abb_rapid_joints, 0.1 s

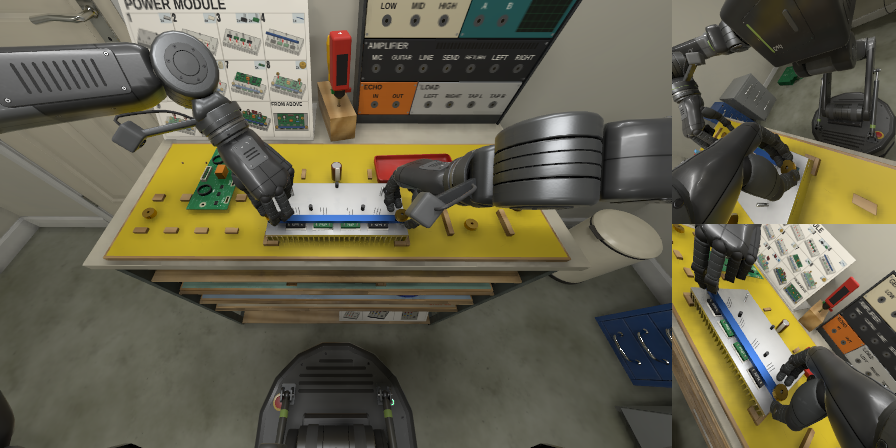R joints 135 52 -111 138 72 -61 67, 415 -120 77, 0 0 -100, 90 43 0, 29, tips 15 25 124, 24 69 125, 6 69 125, -10 40 66, -21 39 59. L joints 126 42 -111 102 143 -73 -83, 417 118 76, 0 -1 -100, 65 76 0, 13, tips 22 -32 124, 23 -62 126, 5 -60 124, -10 -43 56, -22 -42 51. Torso joints 149. Base. Head 0 45. Camera 181 0 410, 54 0 -84, 0 -100 0
T_ROB_R: MoveAbsJ [134.7,52.0,-111.3,138.2,71.9,-60.9,67.5], vmax, fine, tool0;
T_ROB_R: g_MoveTo 29.0;
T_ROB_R: Set_thumb [14.6,24.9,124.1];
T_ROB_R: Set_index [23.7,68.7,125.3];
T_ROB_R: Set_middle [6.1,69.0,124.9];
T_ROB_R: Set_ring [-9.9,40.5,66.2];
T_ROB_R: Set_little [-21.1,39.2,59.4];
T_ROB_L: MoveAbsJ [126.1,41.9,-111.4,102.4,143.3,-73.4,-82.8], vmax, fine, tool0;
T_ROB_L: g_MoveTo 13.5;
T_ROB_L: Set_thumb [21.7,-32.3,124.1];
T_ROB_L: Set_index [23.2,-61.6,125.9];
T_ROB_L: Set_middle [5.3,-60.0,124.3];
T_ROB_L: Set_ring [-9.9,-42.6,55.6];
T_ROB_L: Set_little [-22.0,-41.8,50.7];
Set_torso [149.0];
Set_base [0.0,0.0,0.0];
Set_head [0.0,45.0];

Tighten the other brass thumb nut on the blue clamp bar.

T_ROB_R: MoveAbsJ [134.6,52.1,-111.4,138.2,71.8,-60.8,67.5], vmax, fine, tool0;
T_ROB_R: g_MoveTo 28.9;
T_ROB_R: Set_thumb [14.4,24.6,124.1];
T_ROB_R: Set_index [23.7,68.5,125.2];
T_ROB_R: Set_middle [6.2,69.3,125.4];
T_ROB_R: Set_ring [-10.0,40.6,65.3];
T_ROB_R: Set_little [-20.8,39.2,59.5];
T_ROB_L: MoveAbsJ [125.3,39.1,-111.0,99.9,143.8,-78.2,-88.8], vmax, fine, tool0;
T_ROB_L: g_MoveTo 0.3;
T_ROB_L: Set_thumb [13.0,-57.0,113.3];
T_ROB_L: Set_index [21.0,-46.0,120.4];
T_ROB_L: Set_middle [5.3,-52.2,120.3];
T_ROB_L: Set_ring [-10.3,-43.2,55.8];
T_ROB_L: Set_little [-21.7,-41.8,50.7];
Set_base [0.0,-0.1,0.0];
